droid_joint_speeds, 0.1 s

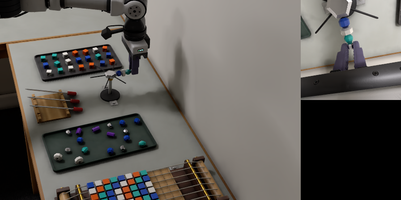R joints -39 91 91 71 89 88 157, 873 33 94, 3 0 -100, 17 98 0, 12. Torso joints 636. Base. Camera 279 -969 930, 43 64 -64, 86 -50 7

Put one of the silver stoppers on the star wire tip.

[0.09, -0.01, 0.01, -0.19, 0.00, 0.00, 0.09, 1.00, 0.000, -0.004, 0.000, 0.00]
